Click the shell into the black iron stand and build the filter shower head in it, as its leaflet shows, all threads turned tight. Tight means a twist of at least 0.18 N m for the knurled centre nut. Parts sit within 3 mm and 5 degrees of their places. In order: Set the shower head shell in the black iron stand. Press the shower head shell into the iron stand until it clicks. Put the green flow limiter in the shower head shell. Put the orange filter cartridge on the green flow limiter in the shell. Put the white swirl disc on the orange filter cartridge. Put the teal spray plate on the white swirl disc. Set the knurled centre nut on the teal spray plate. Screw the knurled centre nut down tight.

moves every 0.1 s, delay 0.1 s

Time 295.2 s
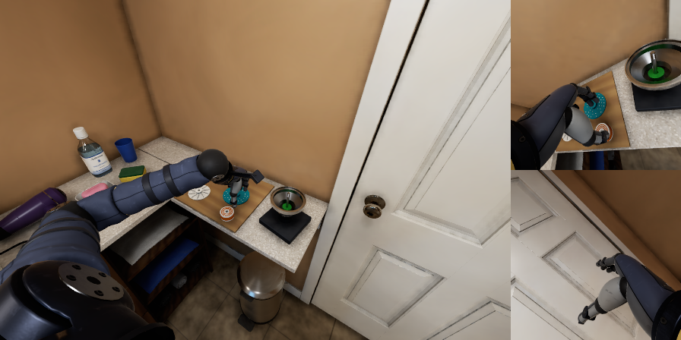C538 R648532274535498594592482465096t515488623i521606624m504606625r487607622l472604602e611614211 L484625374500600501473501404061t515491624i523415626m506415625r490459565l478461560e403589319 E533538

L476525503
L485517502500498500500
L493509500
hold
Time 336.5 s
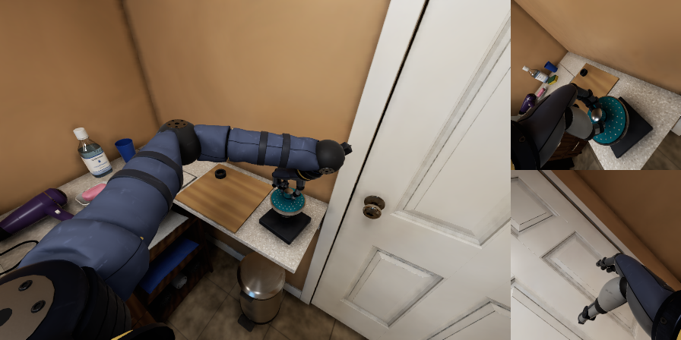C538 R648533274535498594592482465096t515488623i521606624m504606625r487607622l472604602e610615210 L527614369500600500559501419024t515472624i524433625m507432625r490459566l478460559e462558347 E533538

Lt500494499i499502500m499505499r500500498l501500499
L500500499500500500500t501490497i499504499m499507498r500500497l501500497
Re501500500 L500500499500505500500t501492498m500505499e497492500
L499500500500517500500t501492498i500505499m500505499r500500497l501500497e489482500
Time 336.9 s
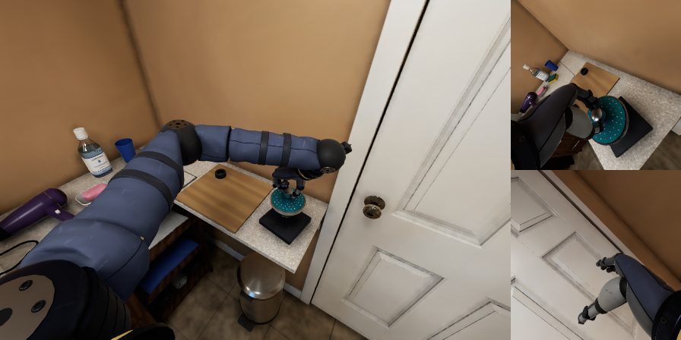C538 R648533274535498594592482465096t515488623i521606624m504606625r487607622l472604602e610615210 L527614369500600500559500419021t515470624i524433625m506434625r490460564l479460557e462557347 E533538

L499500500500532500500r500500497
L499500500500545500500l500500498
L499500500500554500500i499505499r500500497l500500498
L499500500499557500500t499491498m500505499l500500498
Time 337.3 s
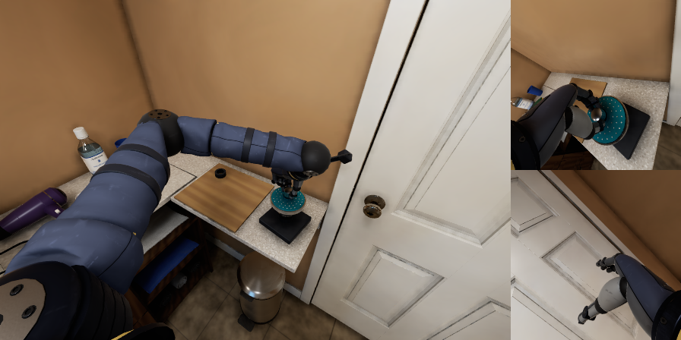C538 R648532274535498594592482465096t515488623i521606624m504606625r487607622l472604602e611614210 L527613369499600500509500400020t516470624i524434625m506435625r490460561l479460555e446553347 E533538

L500500500499556499500t499489497i499506498m500505498r500499497l500499498
L500500500500551499500t499488496i499507498m500506497l500499498
L500500500500546499500m500506498e471499491
L500500500500542499500r500499499l500499499
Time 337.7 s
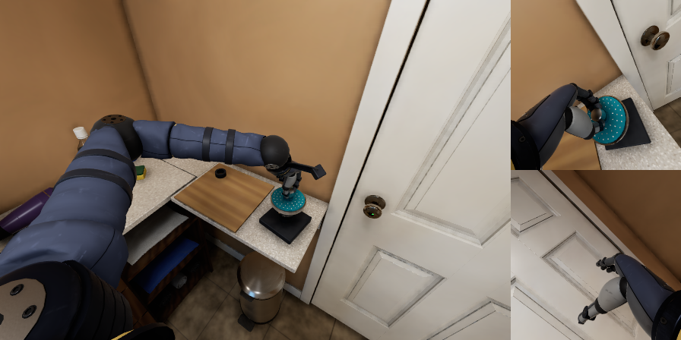C538 R648532274535498594592482465096t515488623i521606624m504606625r487607622l472604602e611614210 L527613369499600500434500425020t516469624i524434625m506435625r490459557l479459552e430553343 E533538

L500500501500538499500t500489497l500499499
L500500501500536499500
L500500500500536500500t500488497i499505499r499499499
L501500500500537500500e508513504
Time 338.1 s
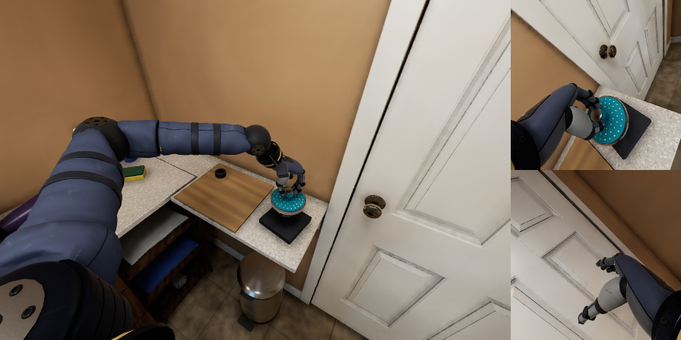C538 R648532274535498594592482465096t515488623i521606624m504606625r487607622l472604602e611614210 L527613369500600501404500472020t515470624i524435625m506435625r490458557l478458551e428555342 E533538

L501500500500538500500e513524504
L501500500500542500500e523533506
L501500500500549500500
L501501500499555500500
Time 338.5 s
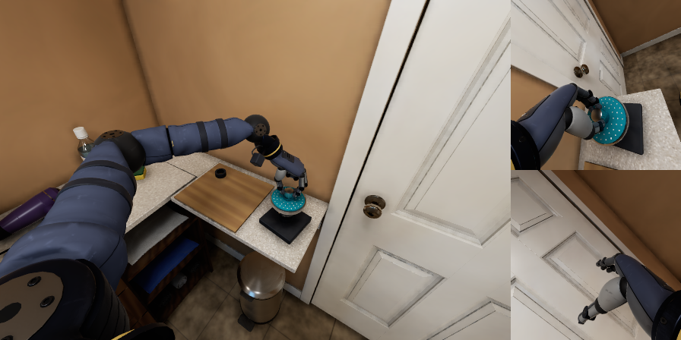C538 R648532274535498594592482465096t515488623i521606624m504606625r487607622l472604602e611614210 L527613370500600501403500523020t516470624i524435625m506436625r490458556l478458551e433564344 E533538

L501501500500558501500
L501500499500554501500t499493498i500503499m500503499e557495505
L501500499500544501500t500499500i500501500m500501500
L501500499500524501500t500501500i500498500m500498500
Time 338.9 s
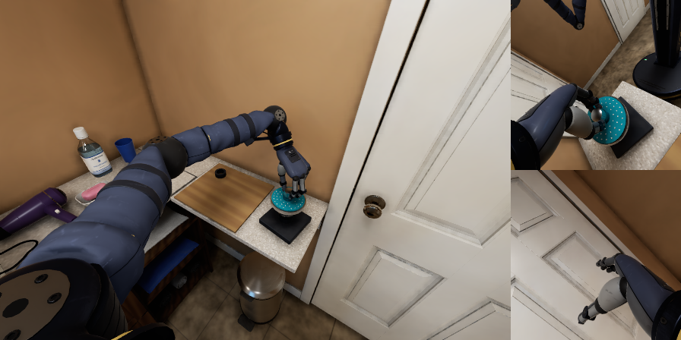C538 R648532274535498594592482465096t515488623i521606624m504606625r487607622l472604602e611614210 L527613370501600500450501586020t516470624i524435625m506436625r490458556l478458551e455566347 E533538

L501500499500495501500t499502500i500497500m500497500
L499500499501471501500t499503500i500496500m500495500
L498500500501454501500e450501498
L498500500500446501500i500499500
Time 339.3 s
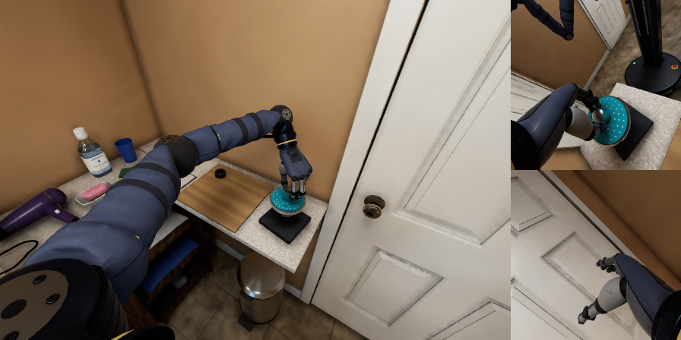C538 R648532274535498594592483465096t515488623i521606624m504606625r487607622l472604602e611614210 L527613369501600501443500582028t516475624i524431625m506432625r490458556l478458551e449566346 E533538

L499499499500445500500m500499500
L500499499500447499500t500501500m500499500r500502503l500501501e455493490
L500499499500453499500i500499500r500502506l501502505
L500499499500458499500m501499500r500502505l500501504
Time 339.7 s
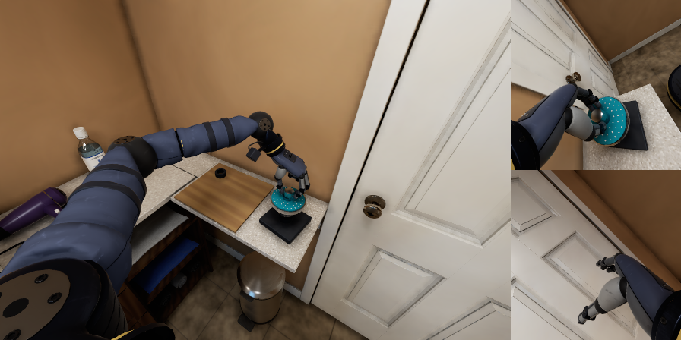C538 R648532274535498594592482465096t515488623i521606624m504606625r487607622l472604602e611614210 L527613370500600500401500516030t516476624i524431625m506430625r490459558l478459552e431564343 E533538

L500500499500460500500t499501500l500501503
L500500500500461500500r500500502l501502503
L500500500500461500500l501501503
L500499499500460500500r500500502
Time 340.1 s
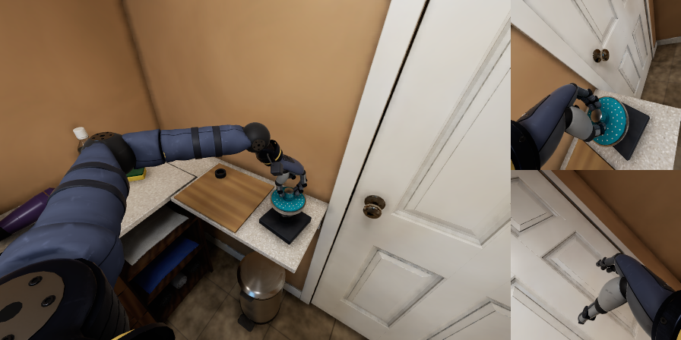C538 R648532274535498594592482465096t515488623i521606624m504606625r487607622l472604602e611614210 L527613369500600500409500458032t515476624i524430625m507430625r490460563l479461557e427561342 E533538

L501500499501457500500r500500502l500500502
L501500500501454500500r500500502
L501500500500449500500r500500502l500500501
L500500500500445500500e545502510
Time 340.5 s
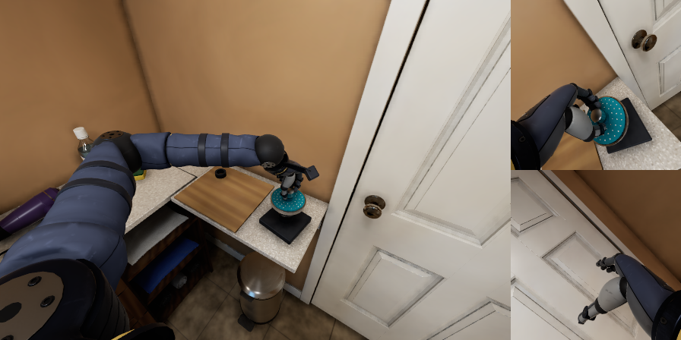C538 R648532274535498594592482465096t515488623i521606624m504606625r487607622l472604602e611614210 L527613369500600500455500411032t515477624i524430625m507430625r490460565l478462559e436563345 E533538

Re499501502 L500500500500442501500
L500500500500442501500t500497500i500502500m500502500e556501506
L501500499499451501500t500495500i500504500m500505500e549490503
L501498499499462502500t500495500i500504500e537479501
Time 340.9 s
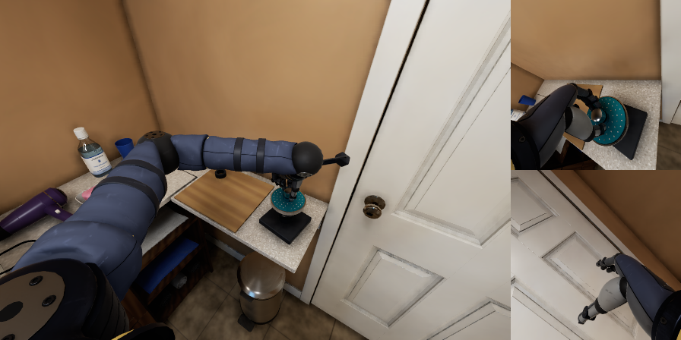C538 R648532274535498594592483465096t515488623i521606624m504606625r487607622l472604602e610614211 L527613369501600501536500407029t515475624i524431625m507431625r490460566l478461559e457562347 E533538

L499499499500477502500t500496500i500504500m500505500
L499499499500491501500t500499500i499500500m500501500e509494500
L499500500t501494498i499502499m499503498r500500499l501499499
Lt501489497i499504499m499505498r500500497l501499497
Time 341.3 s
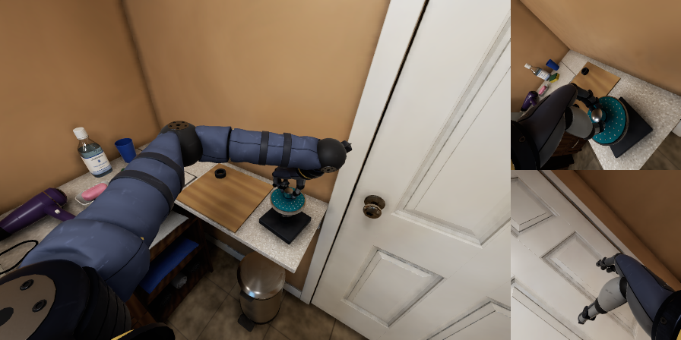C538 R648532274535498594592483465096t515488623i521606624m504606625r487607622l472604602e611614211 L527613369500600500561500421024t515472625i524433625m507433626r490460566l478461559e463558347 E533538

L500500499500501500500t501488497i500505499
L500500500500511500500t501488497m500505498r500500497l501500497e492489500
L499500500500524500500i499506499m500506498r500500497l501500498e481484501
Re498499498 L499499500500539500500t500489497l500500498
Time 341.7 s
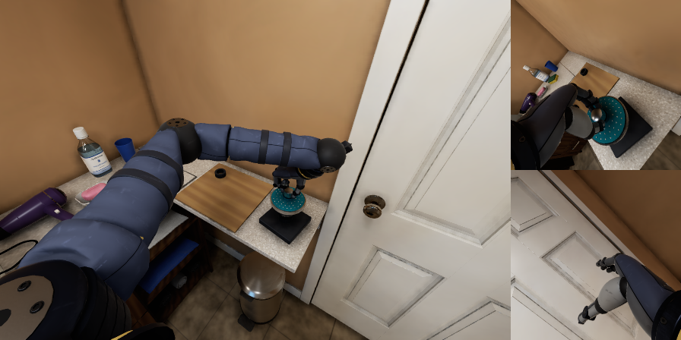C538 R648532274535498594592483465096t515488623i521606624m504606625r487607622l472604602e610614211 L527612369500600500551500414021t515470624i524434625m506434625r490460562l479461556e459554347 E533538

L499500500500551500500r500500497l500500498
L499500500499557500500t500488496m500506498l500500498
L499500501499558499500t500487496i499506498r500499497l500499498
Re501500500 L499500500500554499500l500499498e455501490
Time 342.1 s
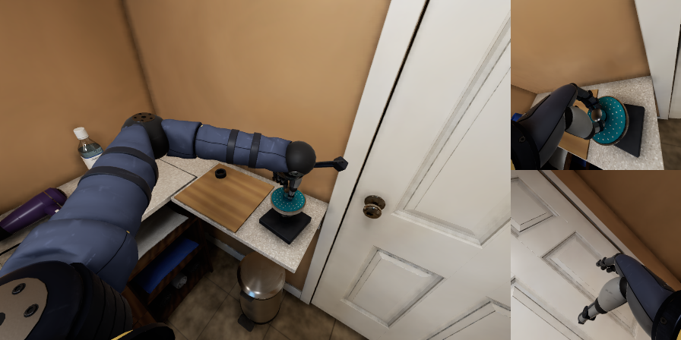C538 R648532274535498594592482465096t515488623i521606624m504606625r487607622l472604602e611614210 L527613369499600500477499403021t515471624i523435625m506435625r490460559l479460553e438555345 E533538

L500500500500548499500r500499498
L500500500500544499500r500499498l500499499
L500500501500541499500
L500500501500538499500
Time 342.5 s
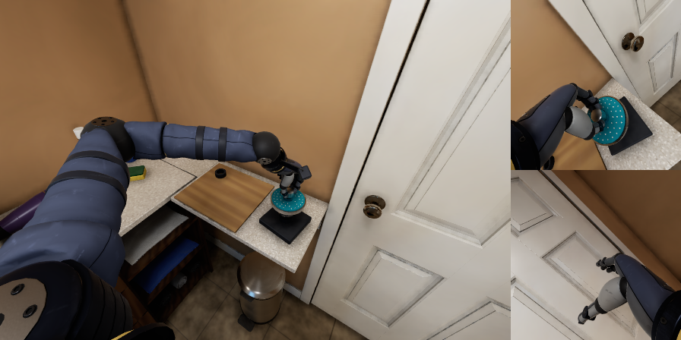C538 R648532274535498594592482465096t515488623i521606624m504606625r487607622l472604602e611614210 L527613369500600500419500441020t515470624i523435625m506435625r490459557l478459551e428555342 E533538

L500500501500537500500t500487496r500498499
L501500501500537500500
L501500500500537500500e512517504
L501500500500539500500e518528505
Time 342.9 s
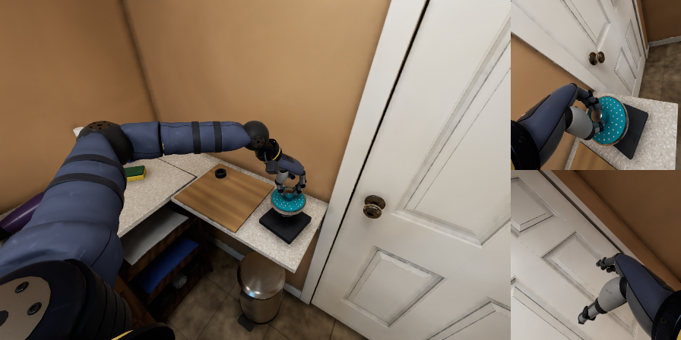C538 R648532274535498594592482465096t515488623i521606624m504606625r487607622l472604602e611614211 L527613369500600500400500493021t515471624i523435625m506435625r490457556l478459551e429559343 E533538

L501500501500546500500e530530507
L501500500499554500500
L501500500499558501500
L502500500500558501500t499489497i500505499m500504499e561496507
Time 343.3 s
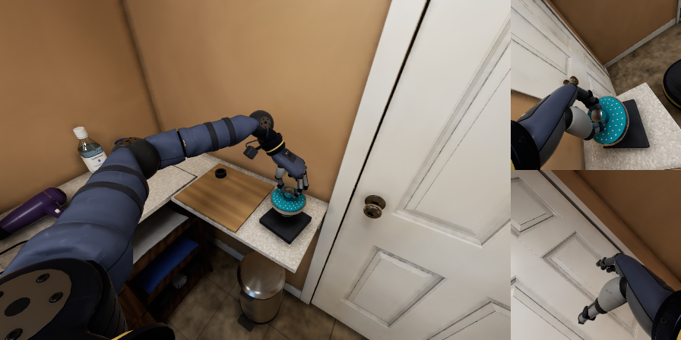C538 R648532274535498594592482465096t515488623i521606624m504606625r487607622l472604602e611614211 L527613370501600500420500560020t516471624i523435625m506435625r490457556l478459551e447567346 E533538

L501500499500549501500t499496499i500502500m500502500
L501499499500536501500t500501500i500499500m500499500
L501500499500510501500t500502500i499498500m500498500
L500500499500483501500t499502500i500496500m500496500
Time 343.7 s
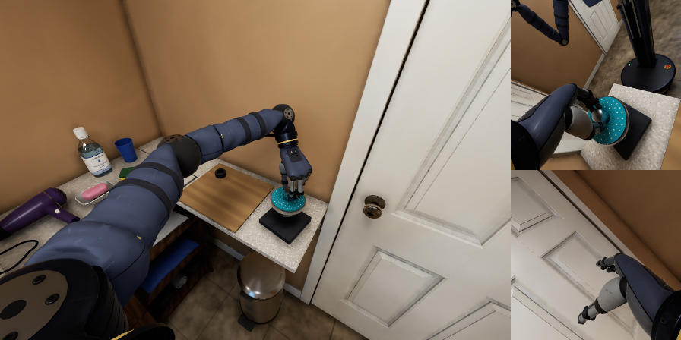C538 R648532274535498594592483465096t515488623i521606624m504606625r487607622l472604602e611614210 L527613370501600500470501595023t516473624i523434625m506435625r490457556l478459551e461566347 E533538

L498500499500461501500i500497500e458500500
L498500499500448501500t500501500i500499500
L498499499500444501500
L499499499500445500500t500501500m500499500r500502504l500501502
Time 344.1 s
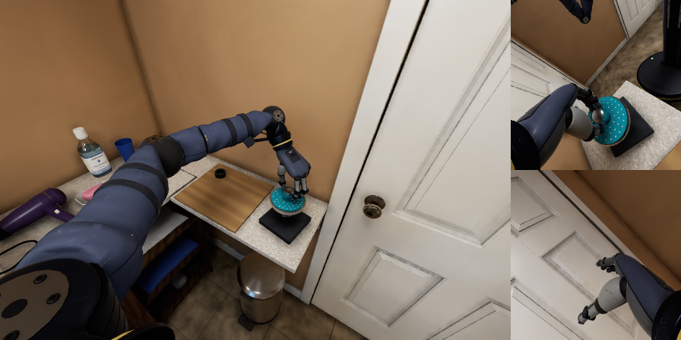C538 R648532274535498594592482465096t515488623i521606624m504606625r487607622l472604602e611614210 L527613369500600500421500561028t515475624i523431625m506431625r490457556l478459551e441566345 E533538

L500500499500450499500t500501500i500499500r500501504l501503503
L500500499500455499500t500501500m500499500r500503505l501502505e471490492
L500499499500458500500t500501500i501499500r500501505
L500499499500460500500r500501505l500500503
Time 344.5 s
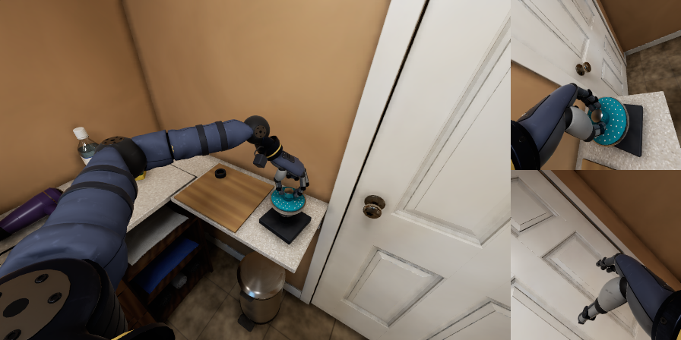C538 R648532274535498594592482465096t515488623i521606624m504606625r487607622l472604602e611614210 L527613369500600500400500493030t515476624i523431625m506430625r490460561l479461555e428563342 E533538

L500500499500461500500r500499503
L501500500501461500500i500499500r500500502l500500502
L501500500501458500500r500500502
L500500500500455500500l500500502
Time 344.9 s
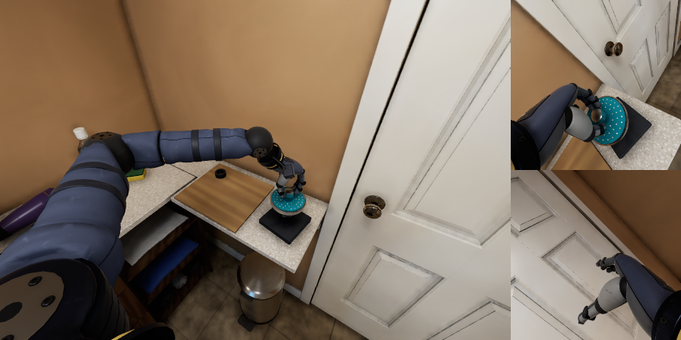C538 R648532274535498594592482465096t515488623i521606624m504606625r487607622l472604602e611614210 L527613369500600500421500438031t515476624i524430625m506430625r490460565l478461558e429562342 E533538

L500500500500451500500
L501500500500446500500
L501500500500443501500e550503510
L500500500500441501500
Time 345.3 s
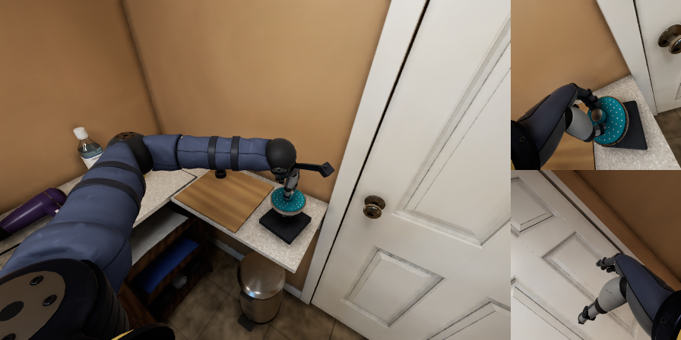C538 R648532274535498594592482465096t515488623i521606624m504606625r487607622l472604602e611614210 L527613369501600500486500401031t515476624i524429625m506430625r490460566l478461560e444564346 E533538

L500500499500445501500t500496500i500504500m500505500e553497504
L500500498499455502500e542483502
L499499499499469502500t500496500i500504500m500505500e530480501
Re499500500 L499499500500485501500t500496500i500504500m500500499
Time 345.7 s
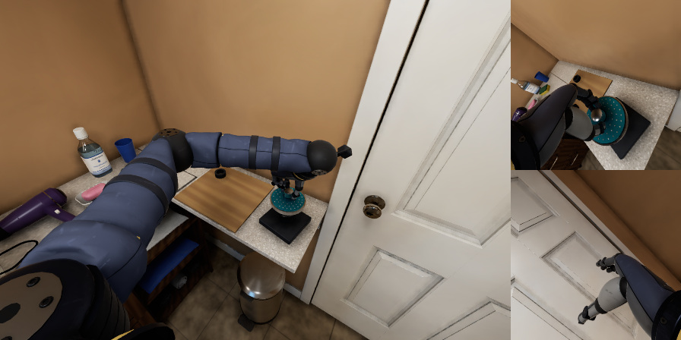C538 R648532274535498594592483465096t515488623i521606624m504606625r487607622l472604602e611614210 L527613369501600500551500414026t515473624i524432625m506433626r490460566l478461560e459561347 E533538

Lt500498500i500501500m500502499
L500500499t500494498i499502499m500504498r500500497l501499498
Lt501491498i499502499m500505499
Lt501492498i499503499r500500497l501499497
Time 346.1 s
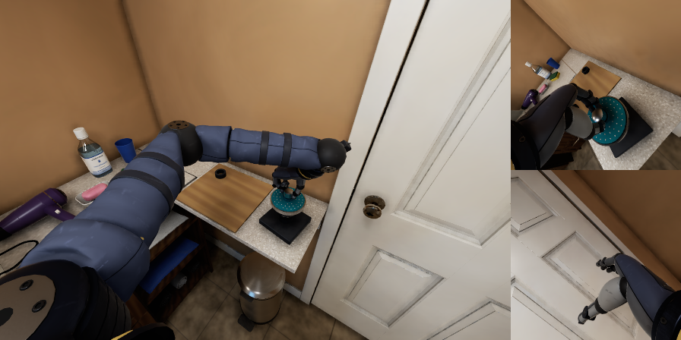C538 R648532274535498594592482465096t515488623i521606624m504606625r487607622l472604602e611615210 L527613369500600500562500421022t515471624i524434625m506434625r490460565l479461559e463558347 E533538

Lt501491498i500505499m500505499r500500497
L500499500500510500500l500500498e492491500
L499499500499524500500m500506498r500500497l500500498
L499500500499539500500r500500497l500500498e466489500
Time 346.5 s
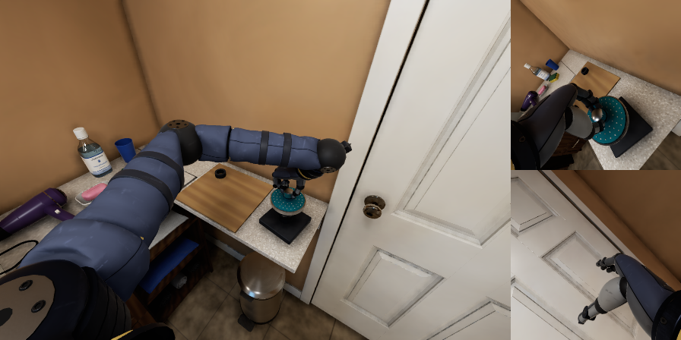C538 R648532274535498594592482465096t515488623i521606624m504606625r487607622l472604602e610615210 L527613369500600500553500415020t515470624i524435625m506435625r491460561l479460556e459556347 E533538

L500500500500551500500
L500500500500556499500i499504499r499499497l500499498
L500500500500557499500
L500500500500554500500
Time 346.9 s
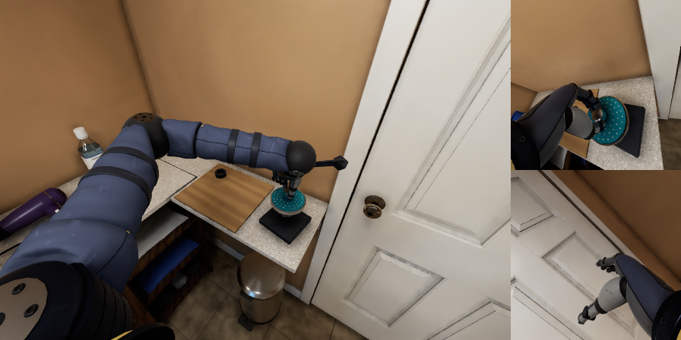C538 R648532274535498594592482465096t515488623i521606624m504606625r487607622l472604602e611614211 L527613369500600500480499402020t516471624i524435625m506435625r490459558l479459553e439555345 E533538

L500500500500549500500t500490497i499505499r500499499l500499498
L500500500499545499500t500488497m500506498r500499499
L501500500499541499500i499506499
L501500500500538499500r500499499e494500497
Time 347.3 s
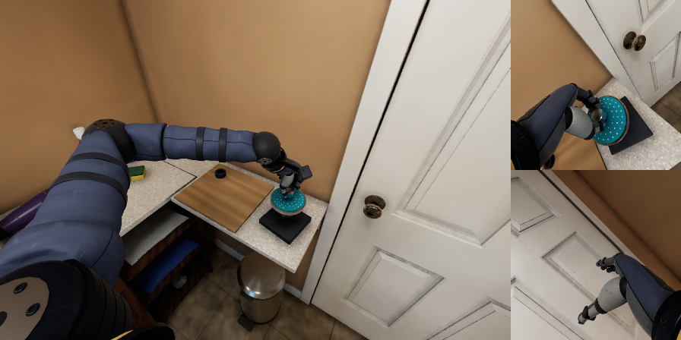C538 R648532274535498594592482465096t515488623i521606624m504606625r487607622l472604602e611614210 L527613369499600500420499440020t516470624i524435625m506436625r490458557l478458551e428556342 E533538

L501500500500537499500t500487496
L501500500500538500500
L501500500500538500500e512517504
L501500500500539500500e518528505
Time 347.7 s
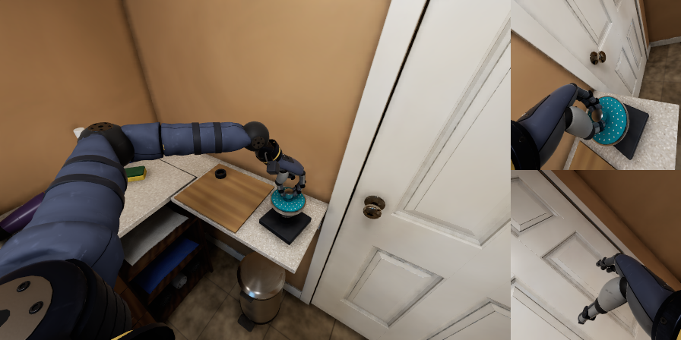C538 R648533274535498594592482465096t515488623i521606624m504606625r487607622l472604602e611615210 L527614370499600500400499492020t516471624i524436625m506436625r490457556l478458551e430560343 E533538

L501500500500546500500e530529507
L501500500500552500500
L501500500500556500500
L501500500500556501500t499490498i499504499m500504499
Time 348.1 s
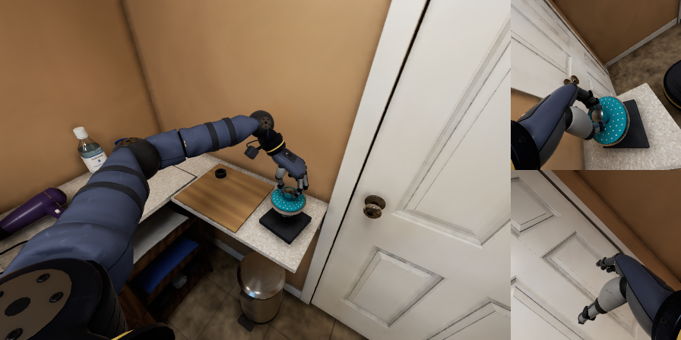C538 R648532274535498594592482465096t515488623i521606624m504606625r487607622l472604602e611614210 L527613370500600500419500558020t516471624i524435625m506436625r490457556l478458551e446568346 E533538

L501500499500548501500t500497499i500501499m500501499
L501500499500534501500t500501500i500499500m500499500
L501500499500507501500t499502500i500498500m500497500e509496500
L500500499501480501500t499503500i500497500m500496500
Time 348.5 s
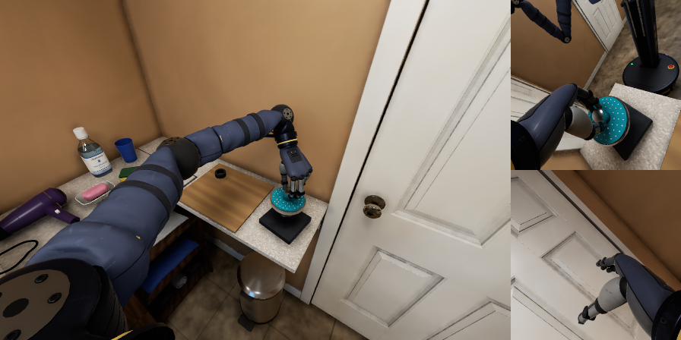C538 R648532274535498594592483465096t515488623i521606624m504606625r487607622l472604602e610614210 L527613369501600499465501594023t517473624i524434625m506436625r490457556l478458551e460567347 E533538

L498500500501460501500t499502500i500496500m500496500
L498500500500448501500e448501496
L499499500500445500500
L499499499500447500500t499501500m500499500r500500503l501502502
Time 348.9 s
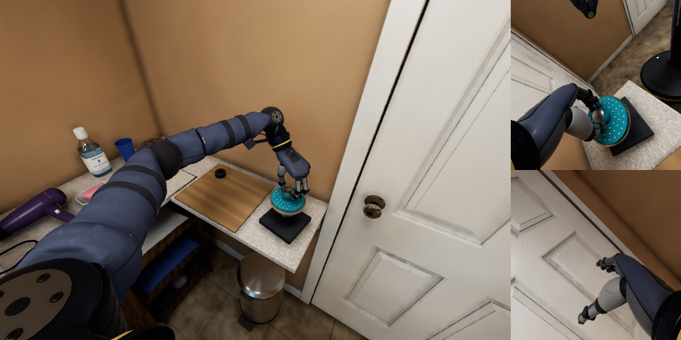C538 R648532274535498594592482465096t515488623i521606624m504606625r487607622l472604602e611614210 L528613370499600500417499556029t516476624i524430625m506431625r490457556l478458551e440567345 E533538

L500499499500451500500r500501504l500501503
L500499499501456499500m500499500r500503504l501502506
L500500499501459499500r500502505l500501504e483490495
L500500499500459500500r500501505
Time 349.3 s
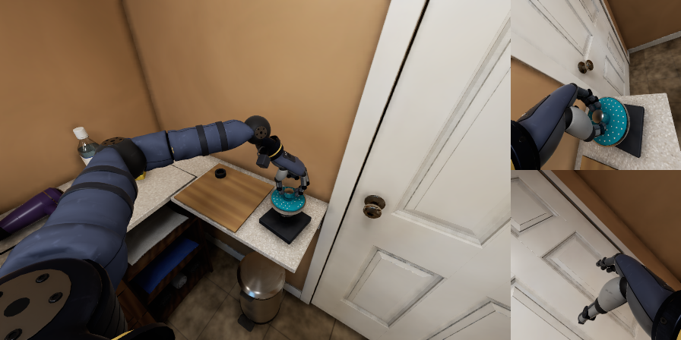C538 R648532274535498594592482465096t515488623i521606624m504606625r487607622l472604602e611614211 L527613369499600500401499488031t515476624i524430625m506430625r490460560l479460556e428564342 E533538

L500500500500460500500r500500504l500500502
L500500500500459500500
L501500500500456500500r500500502
L501500500500453500500l500500501
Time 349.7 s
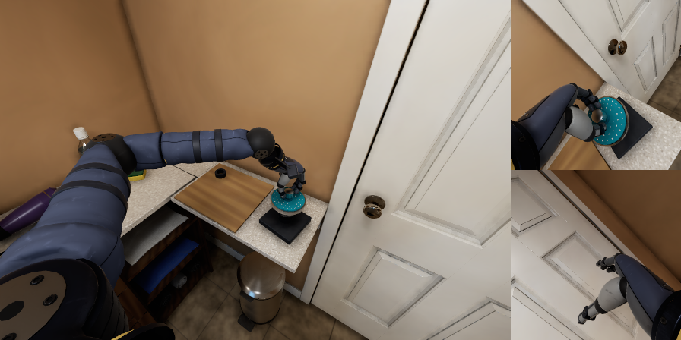C538 R648532274535498594592482465096t515488623i521606624m504606625r487607622l472604602e611614211 L527613369499600500426499433031t515476624i524430625m506430625r490460565l478461558e430563343 E533538

L501500500500449500500
L500500500500445501500
L500500500500443501500l501500501
L501500500500443501500t500498500i500501500m500501500e554503505
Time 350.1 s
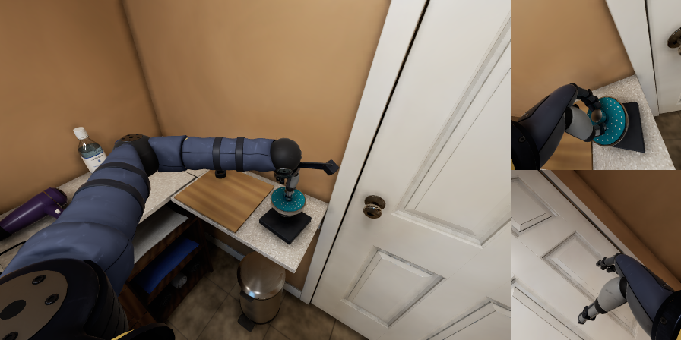C538 R648532274535498594592482465096t515488623i521606624m504606625r487607622l472604602e611614211 L527613369501600499494499400031t515476624i524430625m506430625r490460566l478461559e447566346 E533538

L500500499500450502500t500495500i500505500m500504500e549491503
L500500499500460502500e536479502
Re502501501 L499499499500475501500t500495500i500505500m500504500
Lt500499500i499500500m500501500
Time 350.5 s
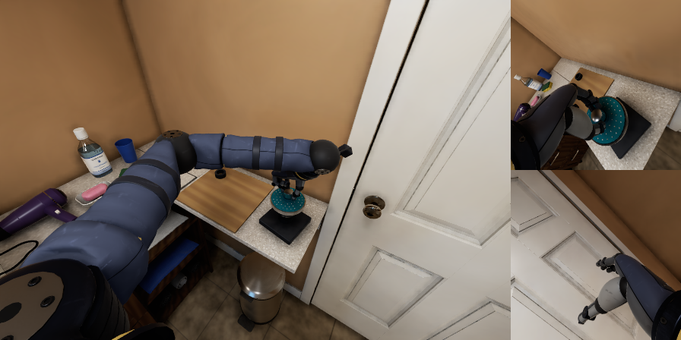C538 R648531274535498594592483465096t515488623i521606624m504606625r487607622l472604602e611613211 L527612369500600500558500419023t515472624i524434625m506433625r490460566l479461560e462560347 E533538

Lt500494498i499502499m500502499r500499498l500500499
Lt501489497i499504499m500505498r500500497l500500497
Lt501489497i500506499r500500497
L500500500500509500500t500489497i499506498m500505498r500500497l501500497e494489501
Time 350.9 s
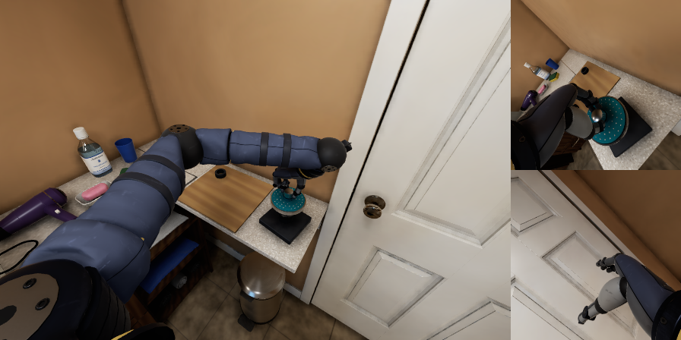C538 R648532274535498594592482465096t515488623i521606624m504606625r487607622l472604602e611614210 L527613369500600500561500421022t516471624i523434625m506433625r490460565l479460558e463560347 E533538

L500500500500523500500r500500497
L499499500500538500500t501488497i499507498m500507498r500500497l501499498e470487500
L499500500499549500500r500500497l500500498
L499500500499556500500l500500498
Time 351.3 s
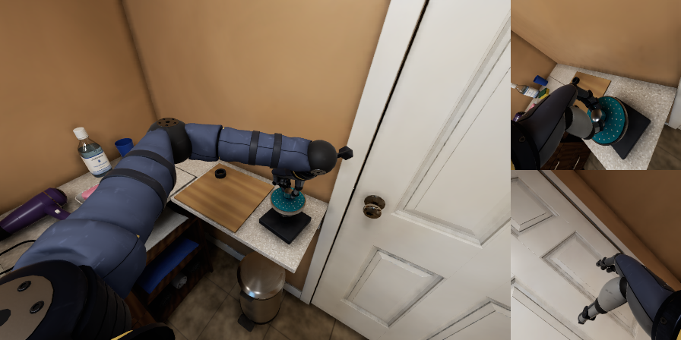C538 R648532274535498594592482465096t515488623i521606624m504606625r487607622l472604602e611614211 L527613369499600500523500403020t516470624i524435625m506434625r490460561l479460555e450555347 E533538

L499499499500558500500t500487496r500499497l500500498
L499500499500554499500
L500500499500550499500
L500500500500546499500r499499499l500499499
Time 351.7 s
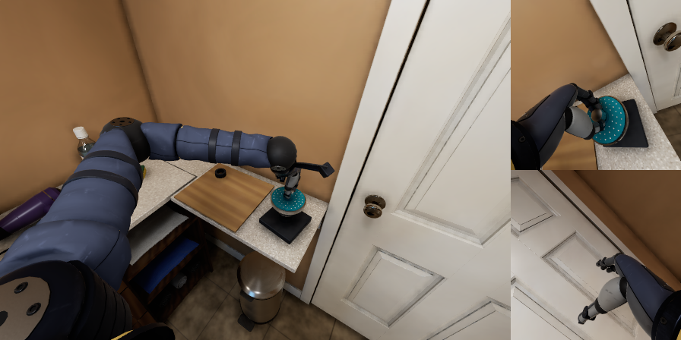C538 R648532274535498594592482465096t515488623i521606624m504606625r487607622l472604602e611614211 L527613369499600500445499417020t516470624i524435625m506434625r491459558l479460553e432556343 E533538

Re499500500 L500500500500542499500e483499494
L500500500500539499500
L500500500500537499500r500499499l500499499
L500500500500538500500
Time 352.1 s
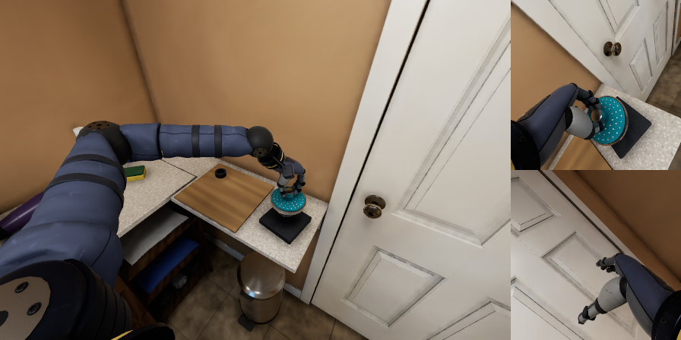C538 R648532274535498594592482465096t515488623i521606624m504606625r487607622l472604602e611614211 L527613369499600500406499465020t516470624i524436625m506434625r490459557l478459552e427557342 E533538

L500499500500539500500
L501499500500540500500e518524505
L501500500500546500500e530530507
L500500500499553500500
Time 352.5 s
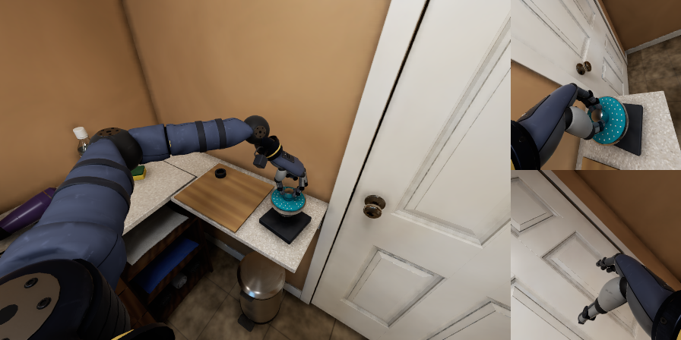C538 R648532274535498594592482465096t515488623i521606624m504606625r487607622l472604602e611614211 L527613369499600501403499523020t516471624i524436625m506435625r490458556l478458551e435566344 E533538

L500500500500556500500
L501500500500556500500t499490498i499504499m500504499r500499500
L501499500500548501500t500497500i500501500m500501500e553494504
L501499499500534501500t500501500i500499500m500499500r500501500
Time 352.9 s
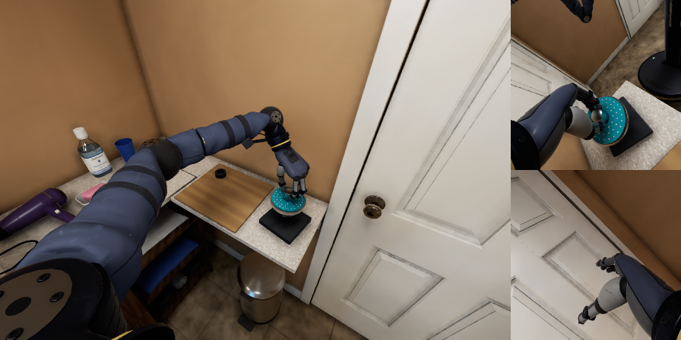C538 R648532274535498594592482465096t515488623i521606624m504606625r487607622l472604602e611614211 L527613369501600500450501587020t516471624i524436625m506435625r490457556l478458551e457567347 E533538

L501500499500506501500t500501500i500498500m500497500r500501500
L500500499501480501500t499502499i500496500m500496500
L498500500501460501500t499501499
L498500500500448501500t499501499e447501495
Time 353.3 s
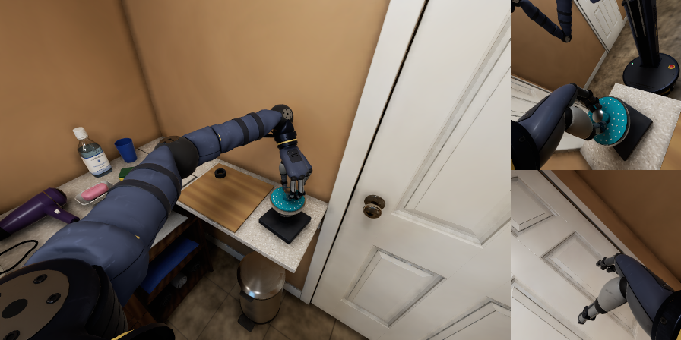C538 R648532274535498594592483465096t515488623i521606624m504606625r487607622l472604602e610614211 L527613369500600501447500585027t516475624i524433625m506432625r490458556l478458551e451568346 E533538

L499500500500445500500
L500500499500446500500t500501500i500499500m500499500r500500503l500501503
L500500499500451499500t499501501r500501504e463491491
L500499500501456499500i500499500r500503504l501502506
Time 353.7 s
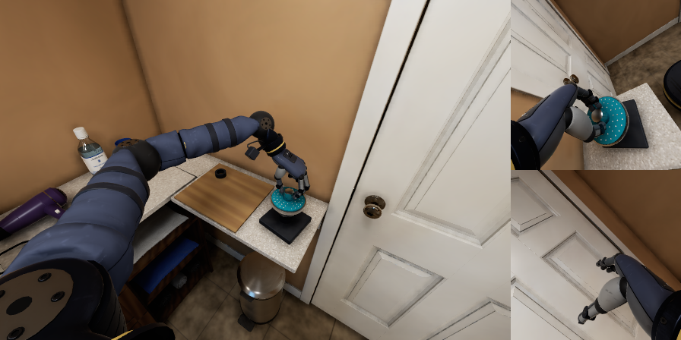C538 R648532274535498594592482465096t515488623i521606624m504606625r487607622l472604602e611614210 L527614369499600500402499521030t516476624i524431625m506430625r490458558l478459553e432566343 E533538

L500500500501459500500i500499500r500501506l500501503
L500500499500461500500l500500503
L500500499500461499500l500500502
L500500500500459499500r500500502
